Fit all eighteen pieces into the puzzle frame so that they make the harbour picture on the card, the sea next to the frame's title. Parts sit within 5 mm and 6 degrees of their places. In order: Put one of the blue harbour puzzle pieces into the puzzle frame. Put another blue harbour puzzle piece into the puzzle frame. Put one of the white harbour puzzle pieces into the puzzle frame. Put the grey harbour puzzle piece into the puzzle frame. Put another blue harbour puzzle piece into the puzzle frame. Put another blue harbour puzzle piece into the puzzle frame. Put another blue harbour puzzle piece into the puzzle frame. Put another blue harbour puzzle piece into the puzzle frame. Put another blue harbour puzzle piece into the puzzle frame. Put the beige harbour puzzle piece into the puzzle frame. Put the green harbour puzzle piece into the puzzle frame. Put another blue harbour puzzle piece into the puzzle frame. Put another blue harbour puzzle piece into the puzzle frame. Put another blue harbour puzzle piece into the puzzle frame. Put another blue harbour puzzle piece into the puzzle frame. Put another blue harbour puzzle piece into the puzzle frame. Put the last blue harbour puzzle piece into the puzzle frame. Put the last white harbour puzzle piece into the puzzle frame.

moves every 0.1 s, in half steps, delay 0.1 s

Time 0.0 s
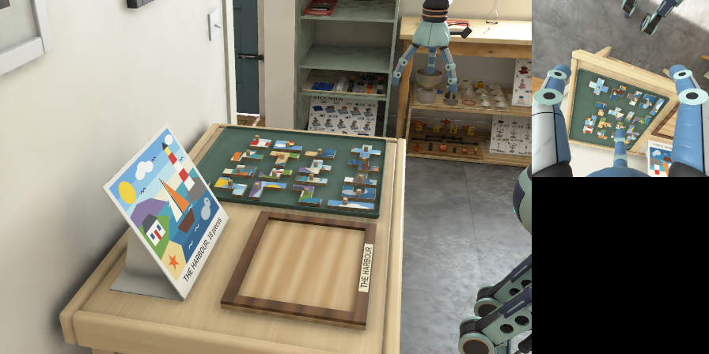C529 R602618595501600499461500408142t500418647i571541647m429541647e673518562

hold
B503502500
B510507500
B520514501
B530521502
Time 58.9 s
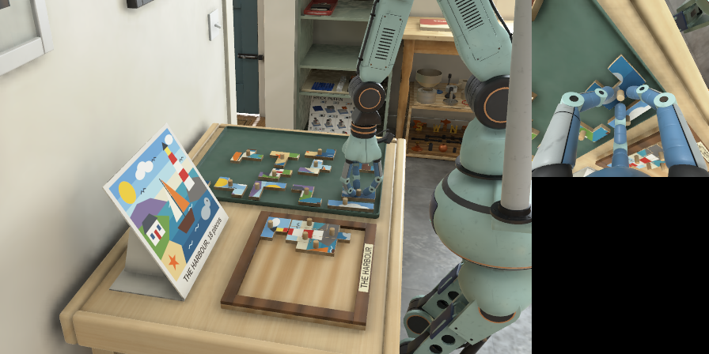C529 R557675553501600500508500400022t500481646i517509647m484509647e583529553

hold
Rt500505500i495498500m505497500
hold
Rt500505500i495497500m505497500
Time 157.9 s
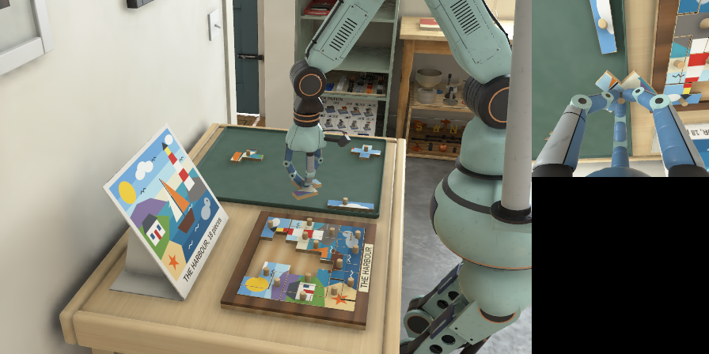C529 R522663542501600501428501431007t500490646i510506646m489506646e576532547

R475500386498450500500
R475500386498450500500
R475500386498452500500
R473500384498452500500
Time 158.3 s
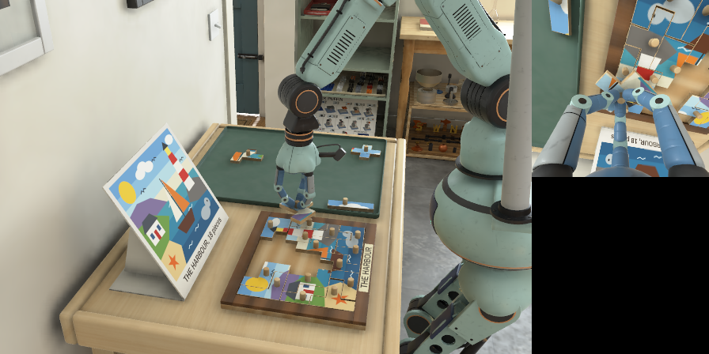C529 R516663517501600501458501409007t500490646i510506646m489506646e571536536

R475500390498452500500
R479502406498460500500
R483506428498468500500
R487512450498478500500
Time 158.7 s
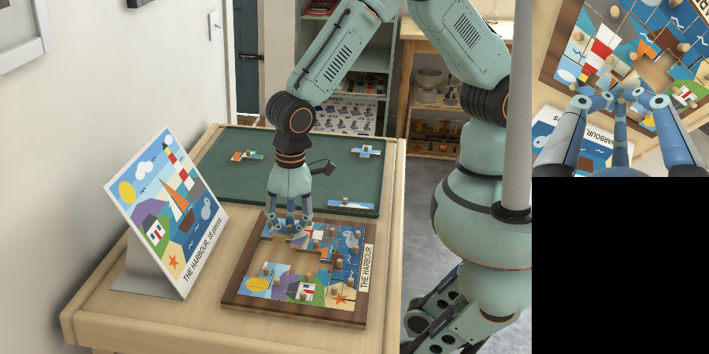C529 R510664491501600501494501400007t500490646i510506646m489506646e566544522

R494518470500488500500
R496522486500494502500
R498524498
R500520502
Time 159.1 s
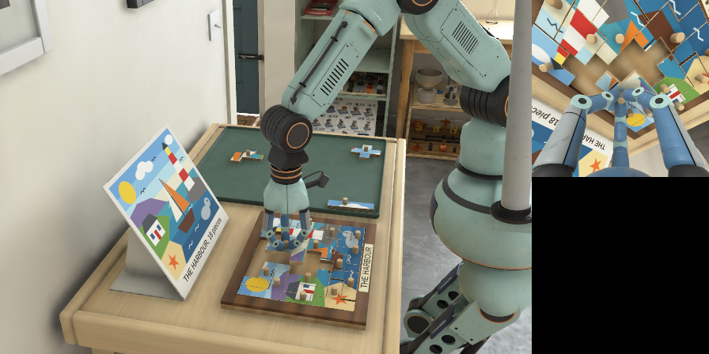C529 R509667486501600501503501400007t500490646i510506646m489506646e564547519

R500516502
R500510500
hold
hold
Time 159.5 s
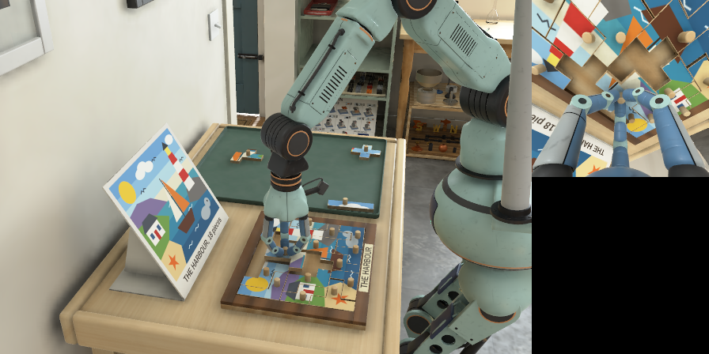C529 R509671486501600501503501400007t500490646i510506646m489506646e563548519

hold
R502500502
R502502502
R502506500
R500510500
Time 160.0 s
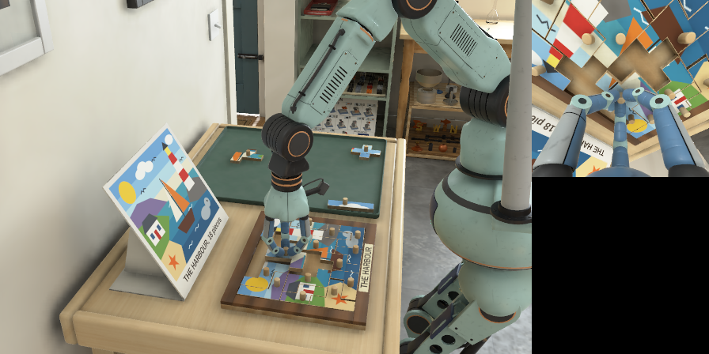C529 R509671486501600501503501400007t500490646i510506646m489506646e563548519

R500512500
R500512500
R498510498498502498500
R498506498498504498500
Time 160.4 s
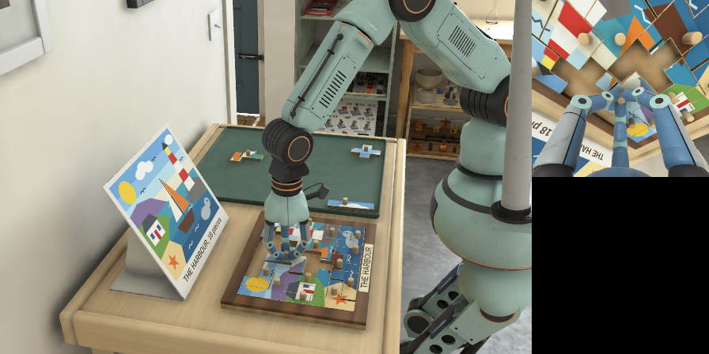C529 R509673486501600500503500400007t500490646i510506646m489506646e562549518

R500502498500504500500
R500500498
hold
hold
hold
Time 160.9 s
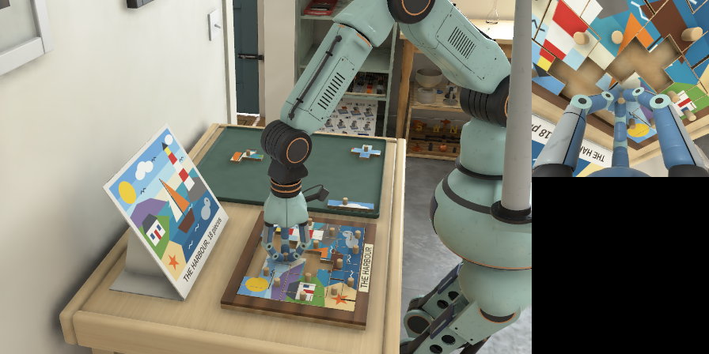C529 R509674486501600500501500400007t500490646i511506646m489506646e561550518

Rt500504498i495497497m505497497
Rt500499500i499500500m501500500
Rt500498500i502501500m498501500
Rt500496500i504502500m497502500
Rt500493500i505503500m495503500
Ri505503500m495503500
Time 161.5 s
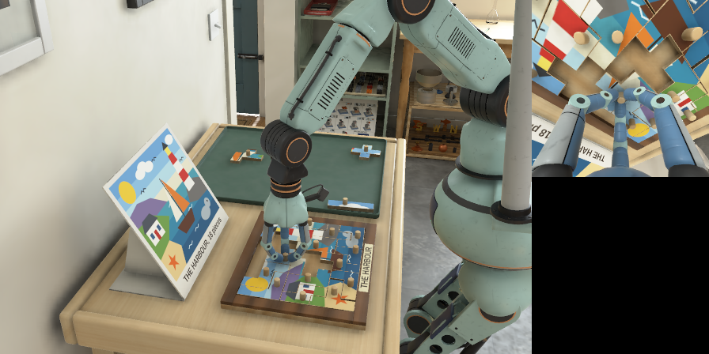C529 R509674486501600500501500400011t500488646i513507646m488507646e561550518

Ri502501500m497502500
hold
Ri500500501
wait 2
R500486500
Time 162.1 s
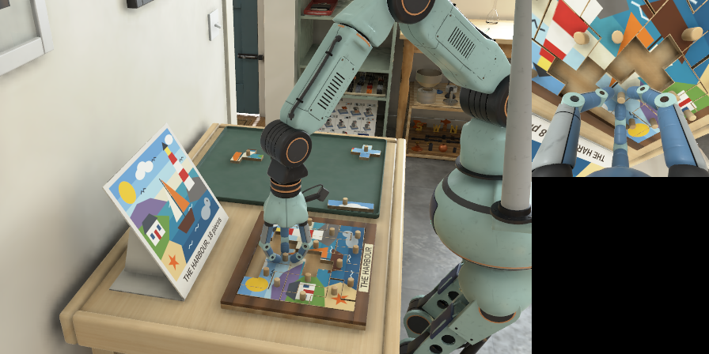C529 R509674486501600500501500400022t500481646i517510647m483510646e561550518

R502472502
R506466508500502500500
R512468518500504500500
R522476536500510500500
